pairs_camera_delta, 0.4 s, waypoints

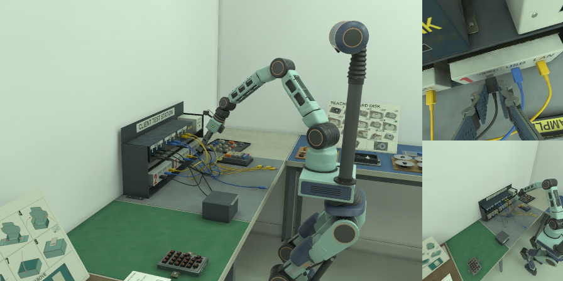R -50 34 2246, -48 79 39, 33 -25 91, 20. Base. Camera 1536, 2 -96 -27

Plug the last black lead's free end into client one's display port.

position x=-14 y=-2 z=+5 rotation rx=+0.0 ry=-0.7 rz=+0.9 grip=-20 | base forward=+0 left=+0 turn_left=+0.0
